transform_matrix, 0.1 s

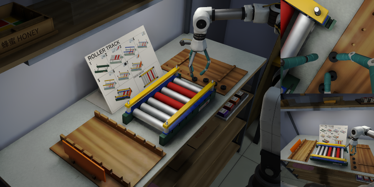R 551 -306 891, -1 1 -100, 2 -100 -1, 46, tips 0 -30 200, 25 15 200, -25 15 200. Base. Camera -110 938 1815, 51 -61 -61, -77 -64 -1
matrix: 1.000 0.024 -0.006 0.551 0.024 -1.000 0.009 -0.306 -0.006 -0.009 -1.000 0.891; gripper: 0.046; thumb: 0.000 -0.030 0.200; index: 0.025 0.015 0.200; middle: -0.025 0.015 0.200
base: 0.000 0.000 0.000

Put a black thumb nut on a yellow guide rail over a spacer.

matrix: 0.994 0.112 -0.002 0.558 0.112 -0.994 0.002 -0.319 -0.002 -0.002 -1.000 0.876
